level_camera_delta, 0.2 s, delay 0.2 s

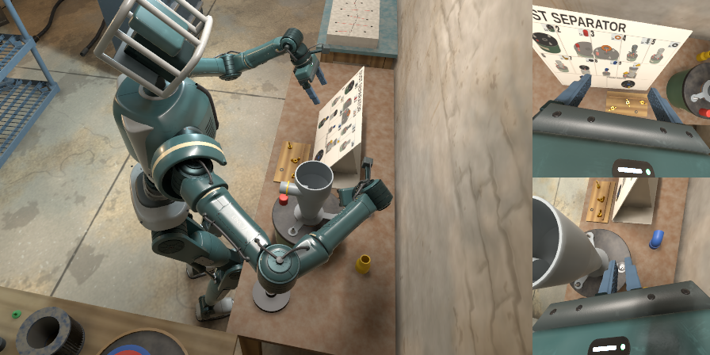R 230 921 658, -10 81 58, 99 0 17, 14. L 176 880 1079, 50 85 -16, -31 0 -95, 100. Base. Camera 1198, -1 78 62, 100 1 0

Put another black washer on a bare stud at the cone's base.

R492570478499496500498 L500500500 B500500500
